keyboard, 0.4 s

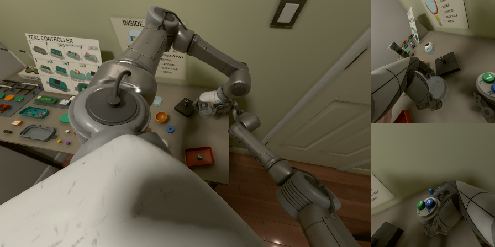R 197 601 565, -75 47 46, 52 0 85, 65, tips 11 6 134, 26 87 135, 7 88 135, -11 47 60. L 101 527 462, -1 100 0, 94 1 -34, 59, tips 12 -11 134, 26 -86 135, 7 -86 135, -11 -47 60. Base. Head 50 54. Camera 628, 0 81 58, 100 0 0

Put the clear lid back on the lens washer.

R> x15 L> d39 w42 q17 x15
